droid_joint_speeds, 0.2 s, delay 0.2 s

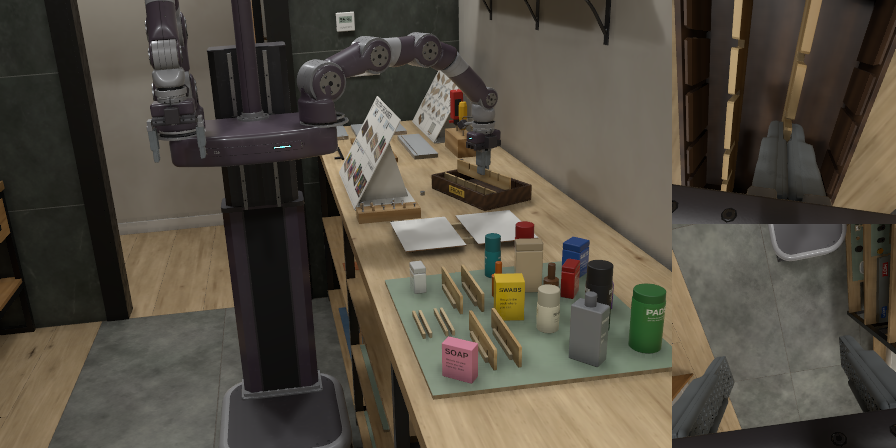R joints -5 -7 19 128 0 40 5, 306 -165 316, 0 0 -100, 0 100 0, 94. L joints 111 71 8 55 0 46 -91, -133 685 76, 0 -1 -100, -34 94 -1, 5. Torso joints 855. Base. Camera 1940 48 705, -94 8 -34, 11 99 -7

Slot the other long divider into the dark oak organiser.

[0.00, 0.00, 0.00, 0.00, 0.00, 0.00, 0.00, 0.00, 0.00, 0.16, -0.01, -0.12, 0.00, -0.03, 0.00, 1.00, 0.000, 0.000, 0.000, 0.00]
